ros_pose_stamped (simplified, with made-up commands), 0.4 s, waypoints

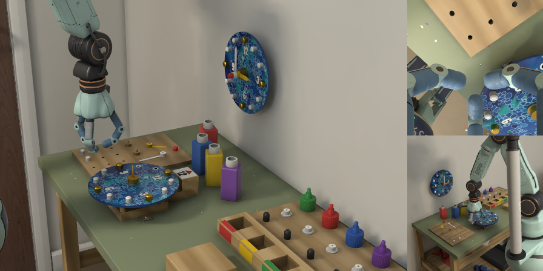R 317 74 97, 1 0 -100, 40 -92 1, 23, tips 0 -19 132, 17 10 132, -16 10 132. Base. Camera -145 -1325 779, 43 81 -41, 88 -47 1
pose: {position: {x: 0.3174, y: 0.0741, z: 0.0969}, orientation: {x: 0.979, y: 0.204, z: 0.003, w: 0.003}}
gripper: {position: 0.0226}
thumb: {thumb_x: 0.0000, thumb_y: -0.0194, thumb_z: 0.1323}
index: {index_x: 0.0170, index_y: 0.0096, index_z: 0.1325}
middle: {middle_x: -0.0163, middle_y: 0.0100, middle_z: 0.1322}
base: {forward: 0.0000, left: 0.0000, turn_left: 0.000}

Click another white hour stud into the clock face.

pose: {position: {x: 0.3283, y: 0.1805, z: 0.0742}, orientation: {x: 0.979, y: 0.204, z: 0.003, w: 0.000}}
gripper: {position: 0.0225}
thumb: {thumb_x: 0.0000, thumb_y: -0.0193, thumb_z: 0.1323}
index: {index_x: 0.0171, index_y: 0.0096, index_z: 0.1324}
middle: {middle_x: -0.0160, middle_y: 0.0100, middle_z: 0.1320}
